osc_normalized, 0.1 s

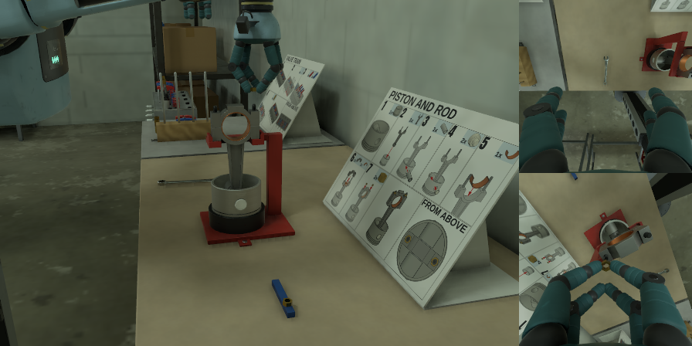R 462 74 288, 0 0 -100, -87 50 0, 8, tips 19 -11 130, 19 13 130, -19 4 130, -19 -7 130. L 377 347 421, 0 0 -100, 0 -100 0, 112, tips 19 66 131, 19 -66 131, -19 -66 131, -19 66 131. Base. Camera 271 -795 416, 21 92 -33, 98 -22 0

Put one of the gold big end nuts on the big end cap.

[0.000, 0.000, 0.000, 0.000, 0.000, 0.000, 1.00, 0.000, 0.000, 0.000, 0.000, 0.000, 0.000, 0.000, 0.000, 0.000, 0.000, 0.000, 0.000, 0.000, 0.000, 0.000, 0.000, 0.000, 0.000, -1.00, 0.000, 0.000, 0.000, 0.000, 0.000, 0.000, 0.000, 0.000, 0.000, 0.000, 0.000, 0.000, 0.000, 0.000, 0.000]
